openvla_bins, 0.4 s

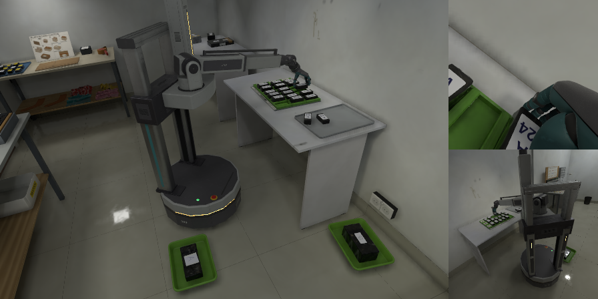R 566 -480 2008, 7 82 57, 96 -21 18, 87, tips 15 -3 122, 21 100 120, 4 98 123, -13 98 119, -28 94 102. Base. Camera 1587, -8 -82 -57

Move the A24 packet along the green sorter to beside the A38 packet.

130 136 127 128 128 128 196 127 129 128 128 128 128 128 128 128 128 128 128 128 128 128 128 128 128
